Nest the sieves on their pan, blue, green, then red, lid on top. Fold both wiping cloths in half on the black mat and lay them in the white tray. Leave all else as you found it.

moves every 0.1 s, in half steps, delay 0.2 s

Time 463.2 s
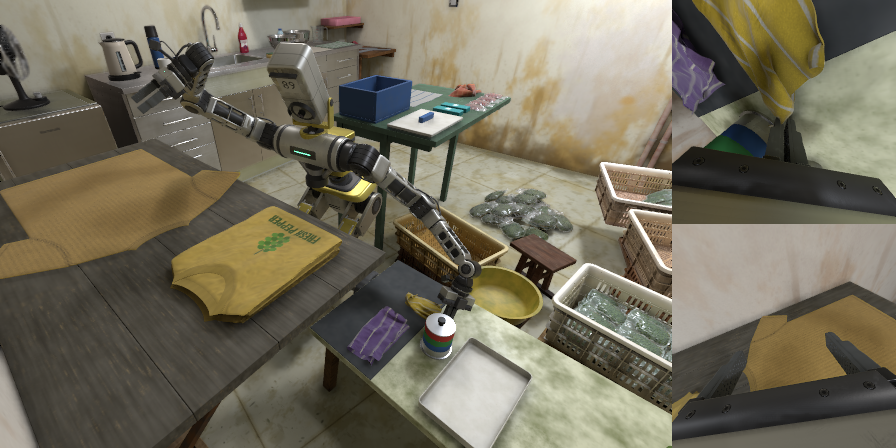C535 R360566495425546453446499584110e371582571 L588749452463585463592539499003e577674531

L465470524504502489500
L455478532507504483500
L453490536510506479500
L457502533512506480500
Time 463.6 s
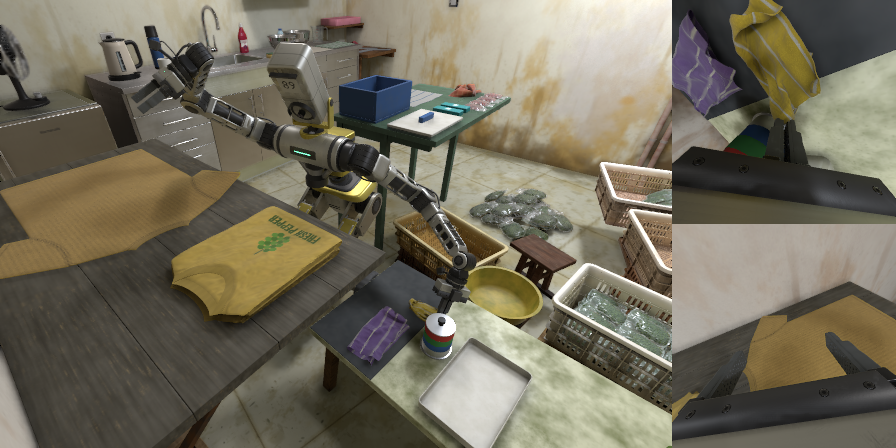C535 R360567495425546453446499584110e371582571 L584743455466587465593536499003e579671539

L465512526512506480500
L472520521512506480500
L476524518512506480500
L477528516512506480500
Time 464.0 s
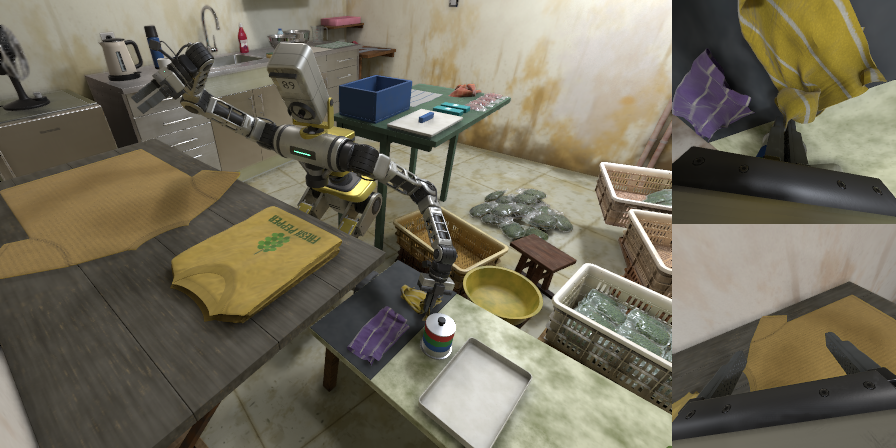C535 R360566495425546453446499584110e371582571 L574742462480594474598520497003e580667546

L479526516510506481500
L481522513507506483500
L486516510506504487500e500504488
L493510505e504500491
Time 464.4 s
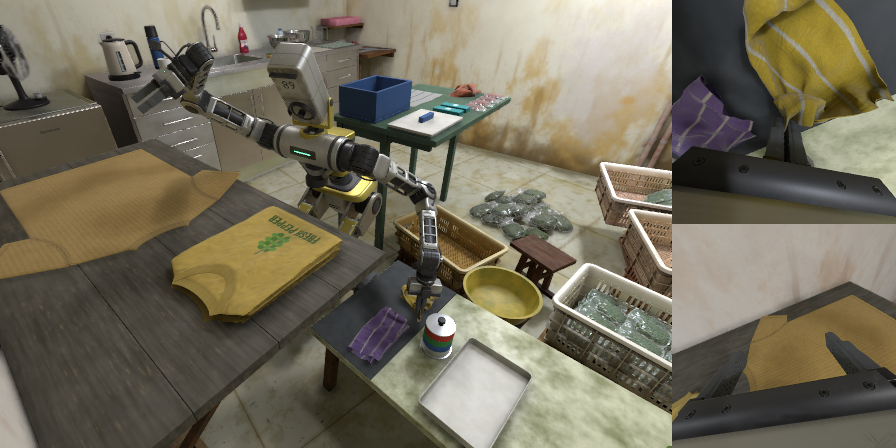C535 R360566495425546453446499584110e371582571 L569747466493598482600506494003e579668544

hold
hold
hold
hold
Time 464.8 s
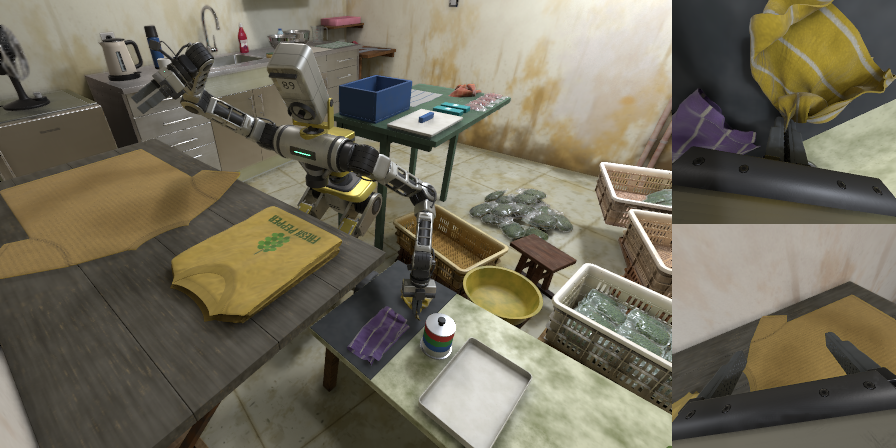C535 R360567495425546453446499584110e371583571 L567749467499599485600500492003e580669542

hold
L502500502500500500527
hold
L500502500
hold
L500498500500500500506
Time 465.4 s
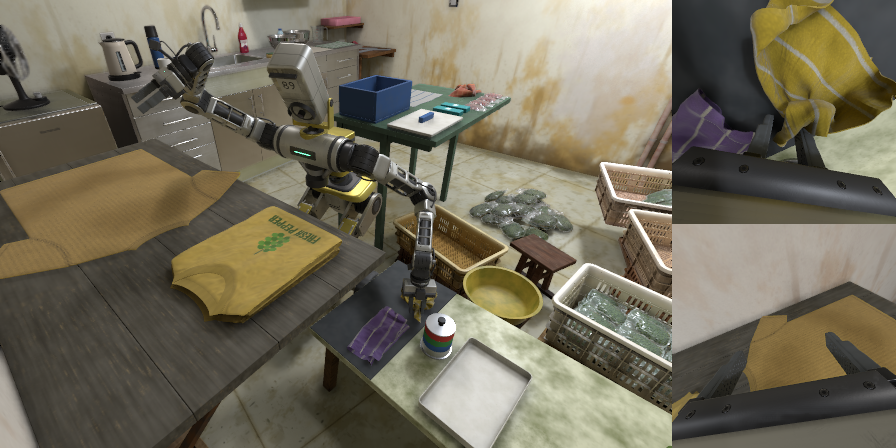C535 R360566495425546453446499584110e371582571 L567749468498599485600500492030e580669542

L504482503
L510460510502500498509
L529452528514498499500e505484515
L550458550531496500507e495500513
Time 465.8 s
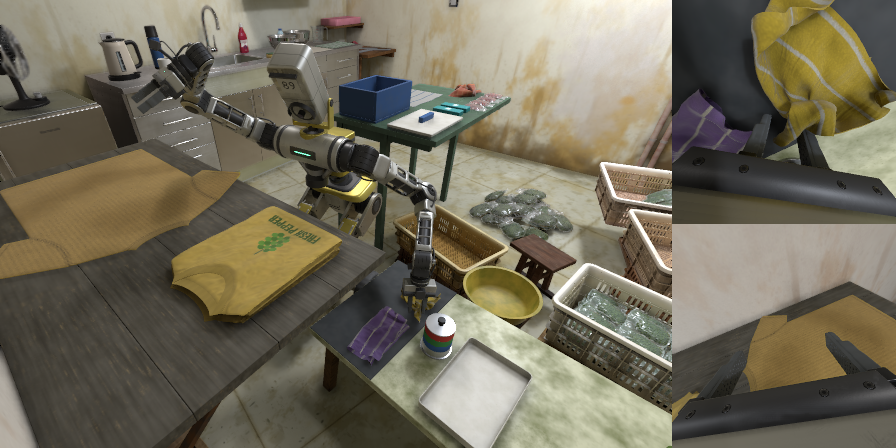C535 R360566494425546453446499584110e371582571 L567748468499599485600500492036e580668543

L565470567543494498500e496504499
L572482574551494497500e503502482
L560500562545496498500e509498473
L539516542531498498500
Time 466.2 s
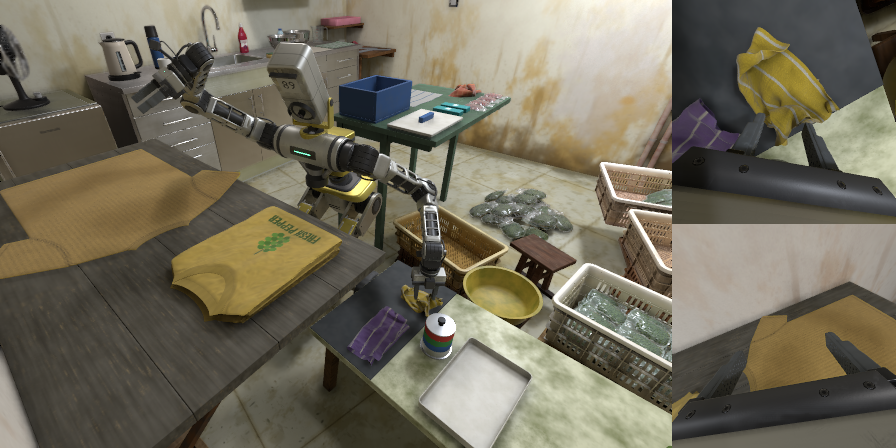C535 R360566495425546453446499584110e371582571 L577739478500600505600500495052e580666545

L520520522518498499500
L507514507508498499503
hold
L500502498
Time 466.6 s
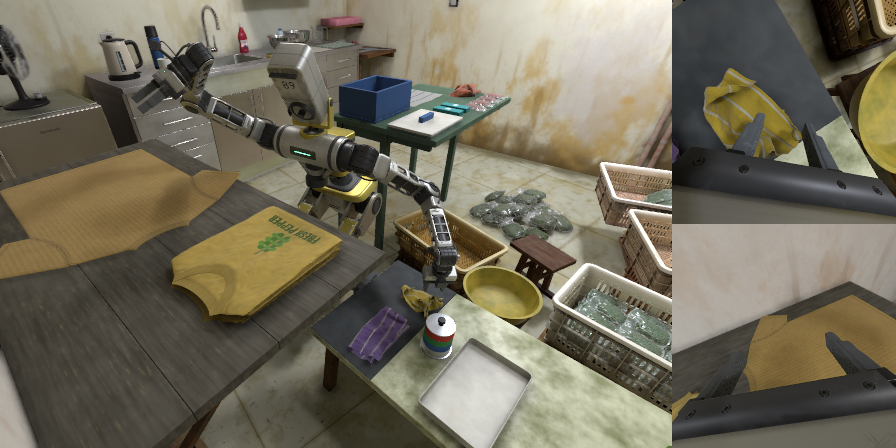C535 R360566495425546453446499584110e371582571 L586741488500596529600500497052e582666540

hold
hold
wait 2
L514504480
L527510462500500500485
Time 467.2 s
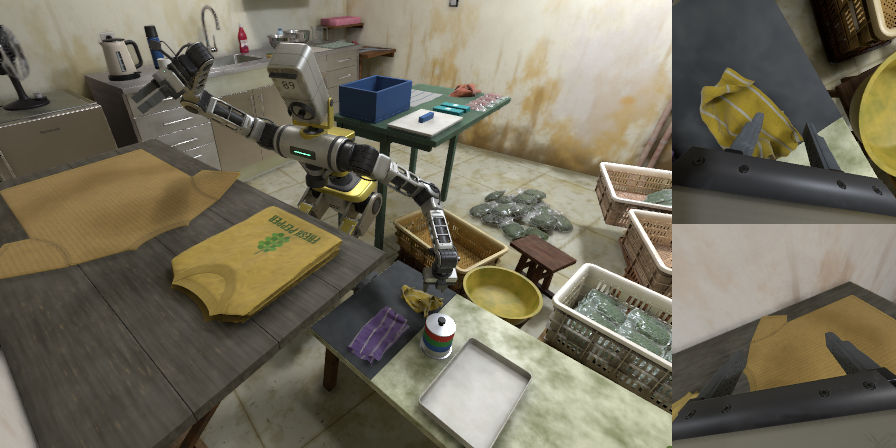C535 R360566495425546453446499584110e371582571 L586742488501595530600500497055e582667540

L525524466
L514536480
L506536491
L501528496
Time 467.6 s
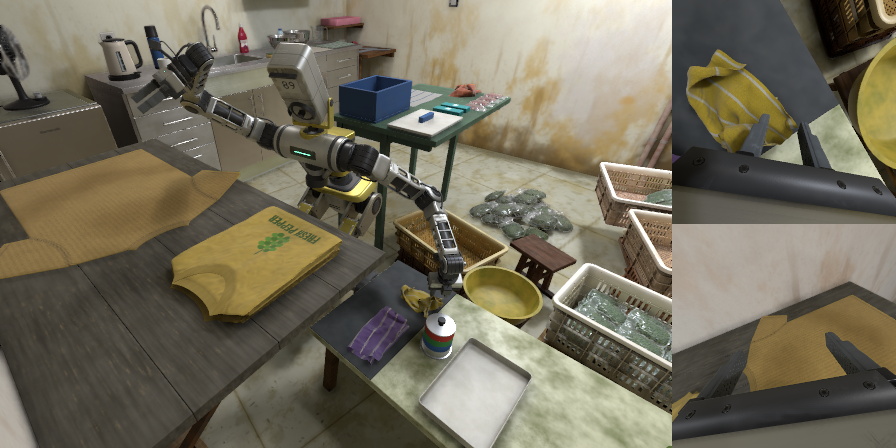C535 R360566495425546453446499584110e371582571 L590744482500595530600500498040e582668533

L500516500
L500506500500500500492
L504502501
L506502499498500500493
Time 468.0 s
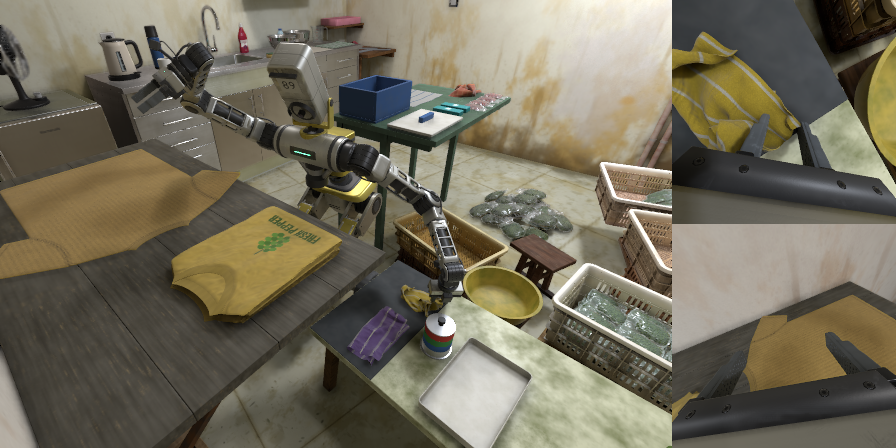C535 R360566495425546453446499584110e371582571 L591750481501595530600500497040e580670530

L508502499
L508502499500500500493
L508502499
L508502499500500500493
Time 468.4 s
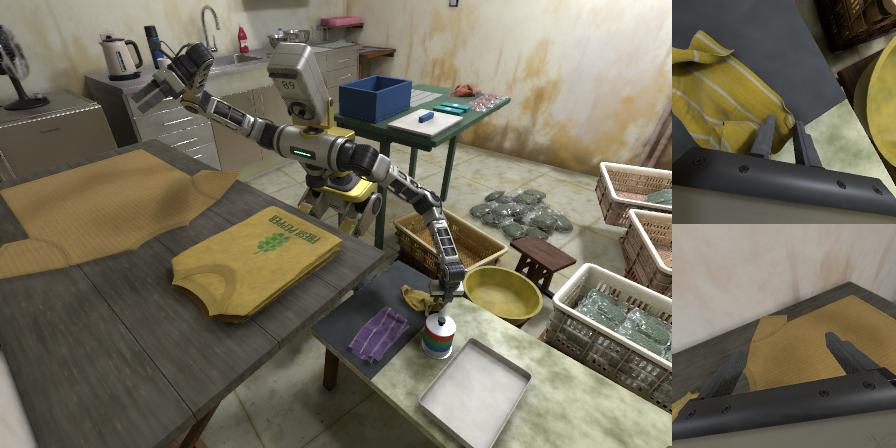C535 R360566495425546453446499584110e371582571 L592751481501596529600500497026e580670530

L508504499
L508504499500500500494
L510504500500500498494
L510504502
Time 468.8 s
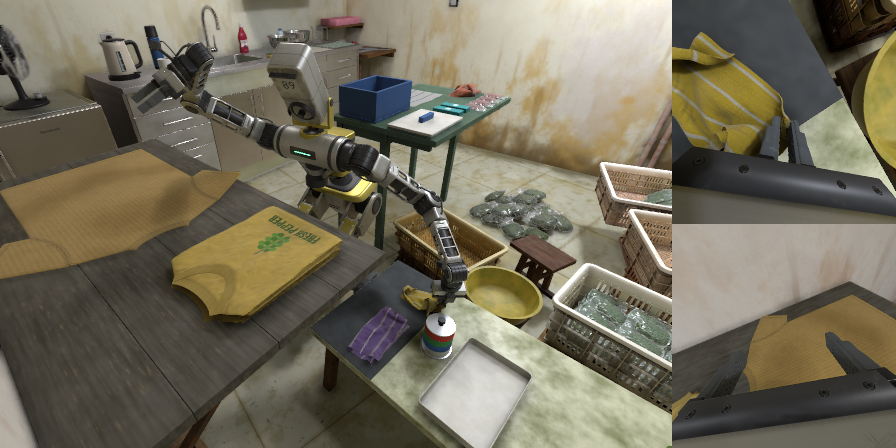C535 R360566495425546453446499584110e371582571 L594751481500596530600501497012e580670529

L508504501
hold
hold
hold
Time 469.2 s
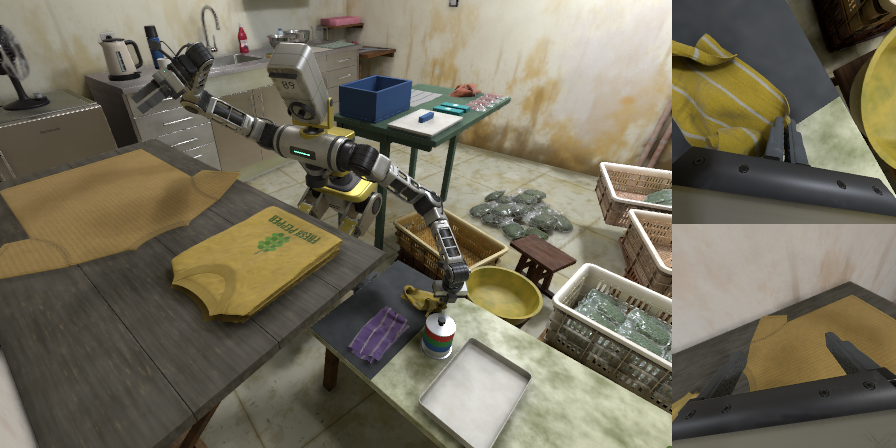C535 R360567495425546453446499584110e371582571 L595751480500596530600500497004e581670529

hold
L497484504
L491464506500500500500
L478450508
L468446510500500502500
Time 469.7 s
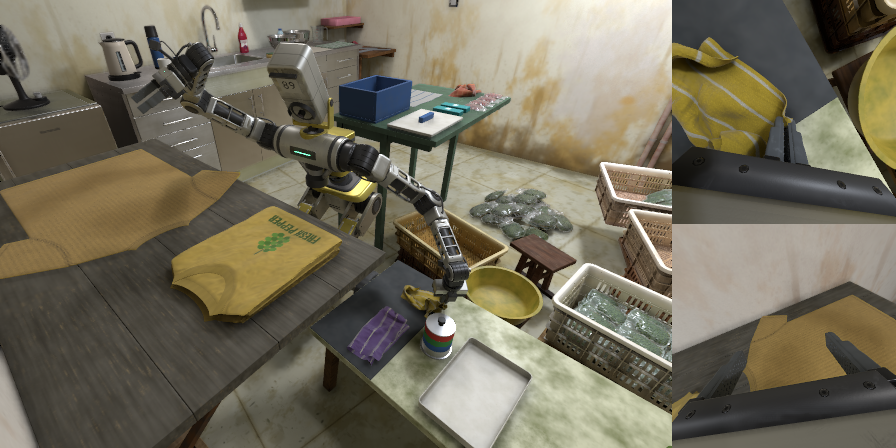C535 R360567494425546453446499584110e371582571 L595748481501596530600500497004e581669529

L451444513501500504500
L438446517501500506500
L427454521501500506500
L420464524501500506500
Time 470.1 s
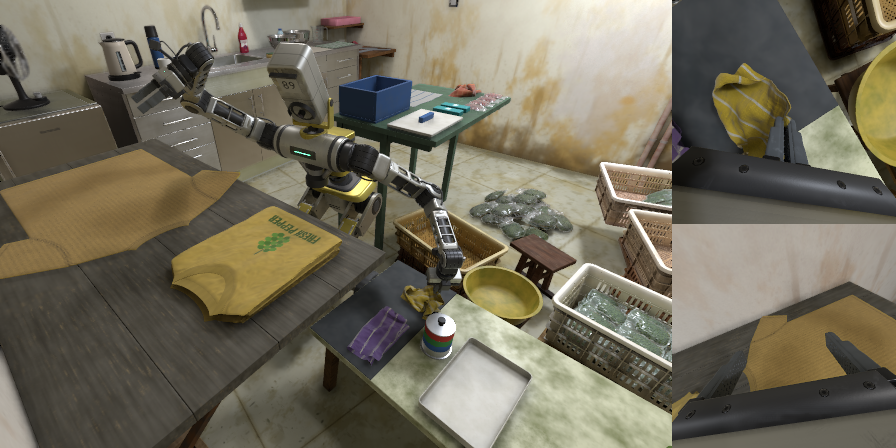C535 R360566495425546453446499584110e371582571 L586736483499596529600502497004e583666536

L416474523501500506500
L416482523501500508500
L414494525501500508500
L412504524501500508500
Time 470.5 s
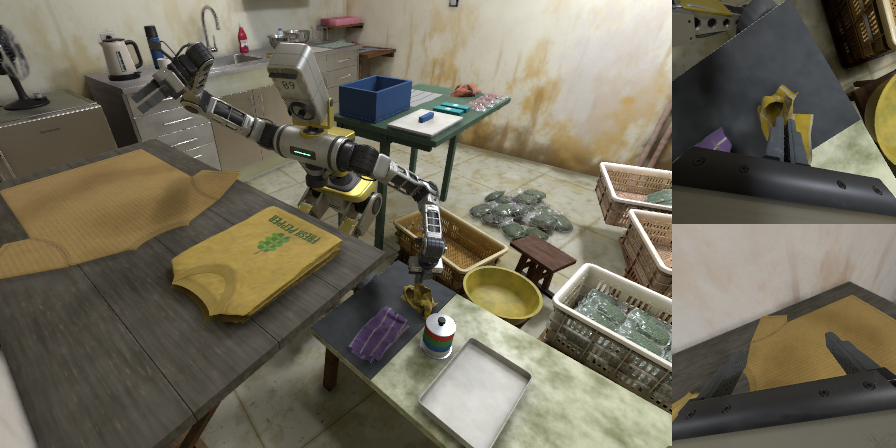C535 R360566495425546453446499584110e371582571 L571730488495595529600506497004e581666542

L414516523501500506500
L418526524501500506500
L429532521501500506500
L440534517501500506500
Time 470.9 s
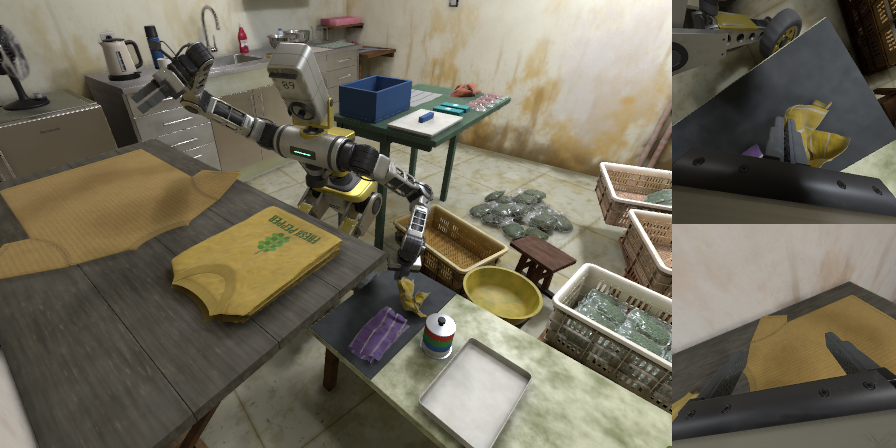C535 R360566495425546453446499584110e371582571 L550731494490595530599511497004e577670546

L451536513
L459538511
L466540508
L472542509
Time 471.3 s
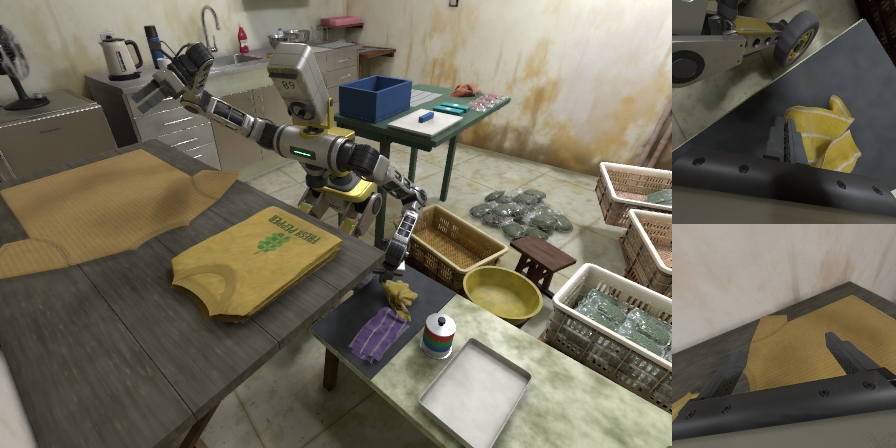C535 R360566495425546453446499584110e371582571 L539738497487595530599514497004e573676547

L474540507
L479536506
L487522504
L496506501
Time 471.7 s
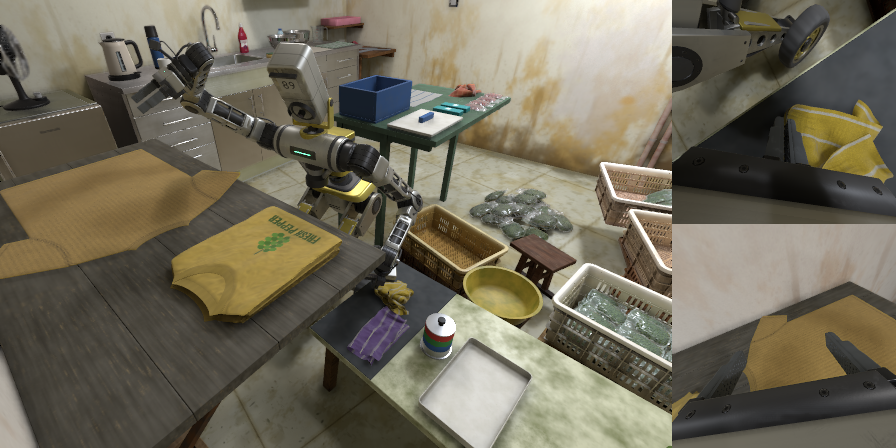C535 R360566495425546453446499584110e371582571 L531747499487594530599515497004e569679546

hold
hold
hold
hold
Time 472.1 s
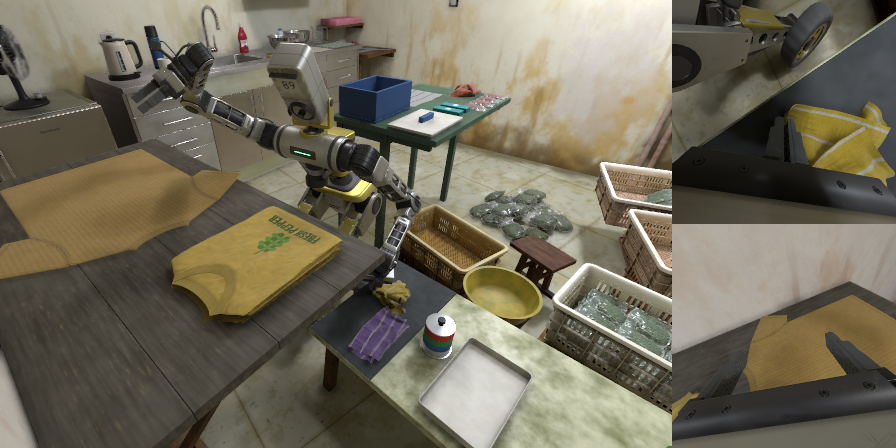C535 R360566495425546453446499584110e371582571 L530749499487595530599515497004e567681546

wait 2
L500500500500500500512
hold
L498500500500500500517
L482500501
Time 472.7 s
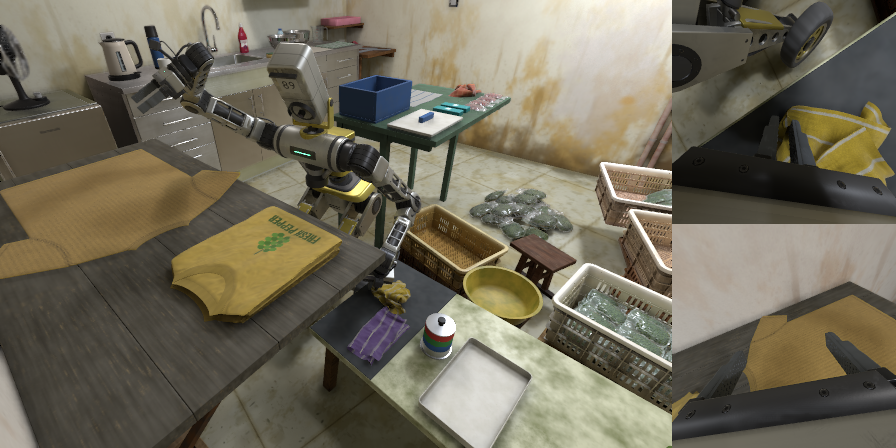C535 R360566495425546453446499584110e371582571 L530749499487595530599515497016e567680546

L461496501500500500504
L455482502
L461464501500498500505
L486456499501480496500
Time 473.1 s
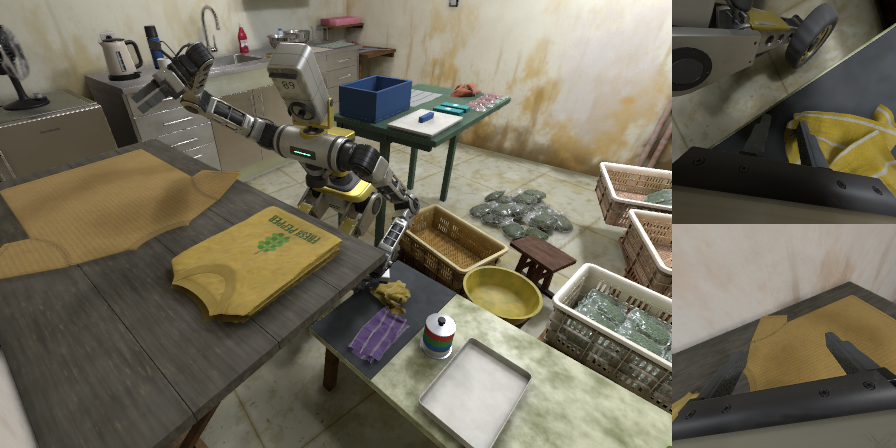C535 R360566495425546453446499584110e371582571 L525748499487595530599515497037e566682546

L513458498500458490500
L527472499499444484500
L531488498499438482503
L533496496499436482500
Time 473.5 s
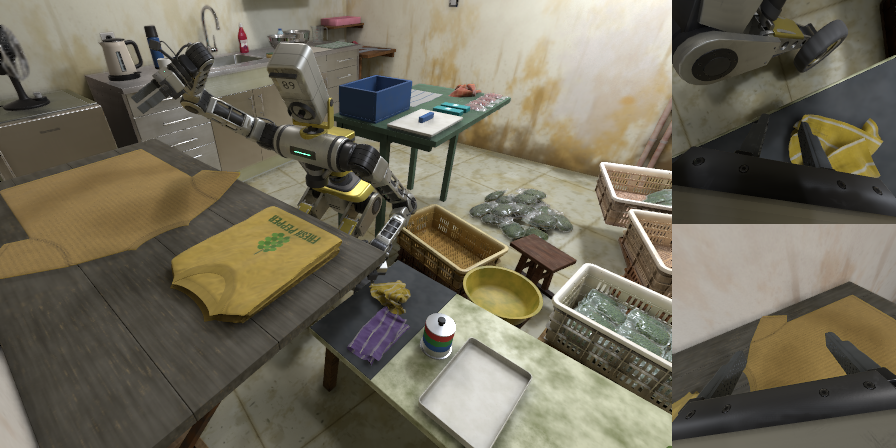C535 R360566495425546453446499584110e371582571 L523740499486595528599511512042e564683548

L533498496499436482500
L533498498499436482500
L533500498499436482503
L535500496499436482500
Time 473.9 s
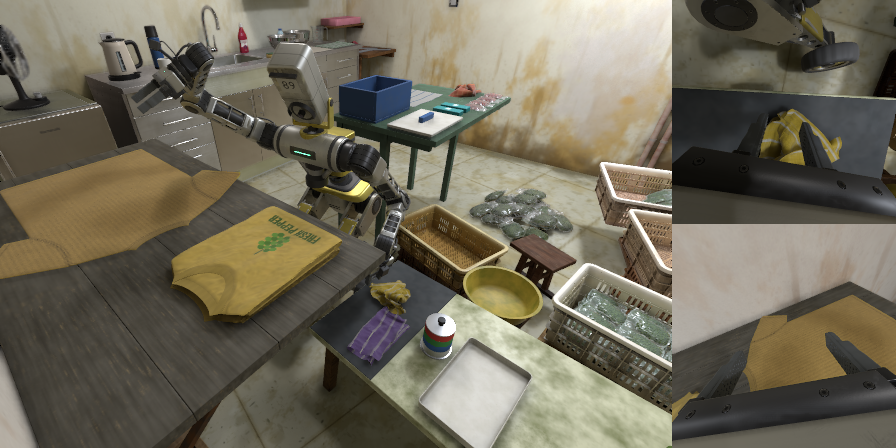C535 R360566495425546453446499584110e371582571 L530738499488597520579497562045e558683556

L535498496499436484500
L533498496498436487500
L533500496496436489503e479500516
L533500498496434489500e487496516
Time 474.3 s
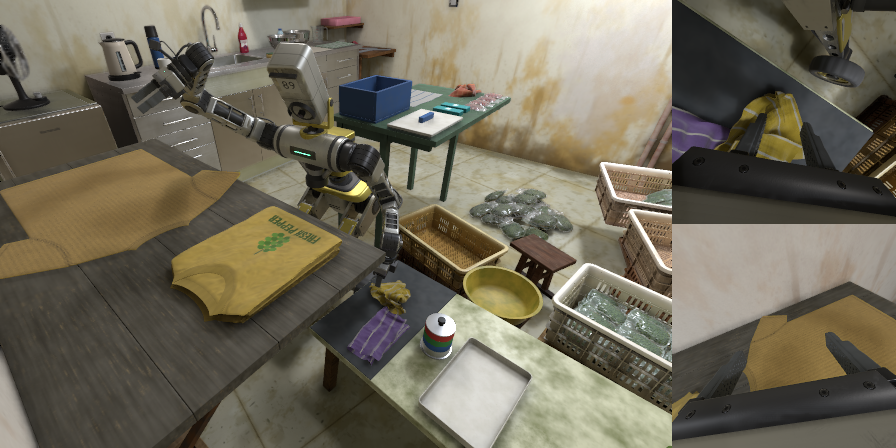C535 R360566495425546453446499584110e371582571 L538738498492599514539490591048e550685561

L533498498496434491500e495492515
L531498496494434491500e491496515
L531500496496434491503e495494513
L531502496496434491500e500494510
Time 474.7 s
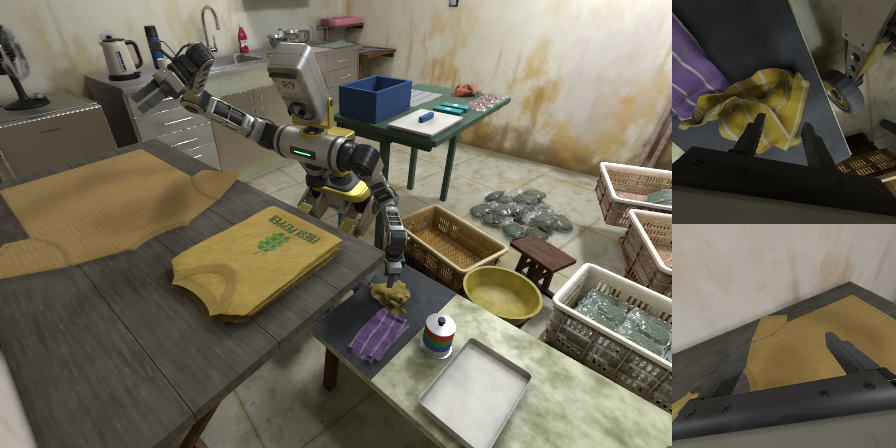C535 R360566495425546453446499584110e371582571 L545738497494600508490492599051e547685565

L533504498496436491500e500492510
L527512499495446493500e498496510
L516520499495458495500e501496506
L508520499497474495500e501498504
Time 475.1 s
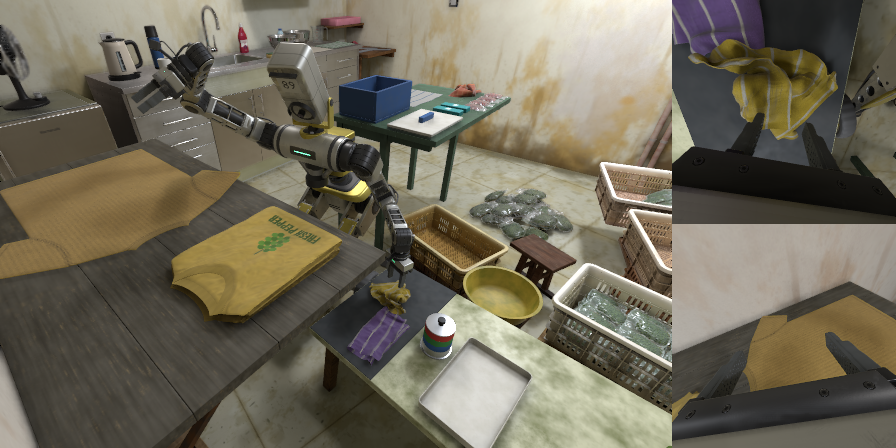C535 R360566495425546453446499584110e371582571 L552738496498600502445497583054e546684567

L502514498498488498500e498500500
L500508500e496502499
Le498500500
hold
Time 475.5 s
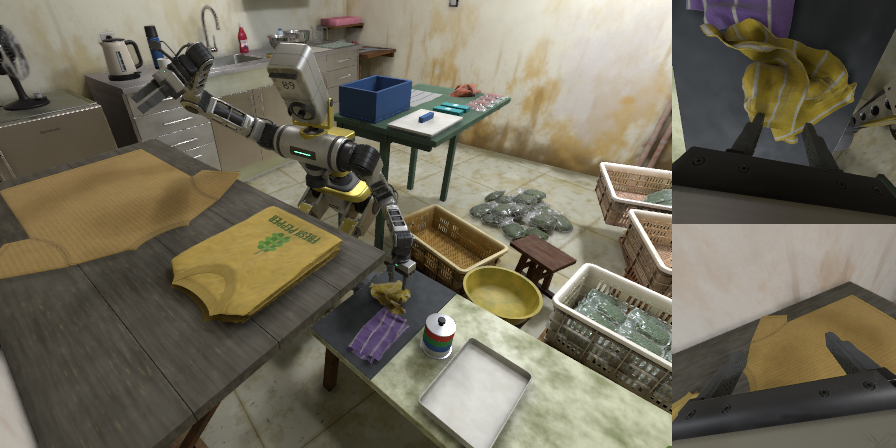C535 R360566495425546453446499584110e371582571 L554742496500600500431500573054e546683568

hold
L501514504500500500488e508494503
L500526510500500500482e507492507
L500528512
L498524510
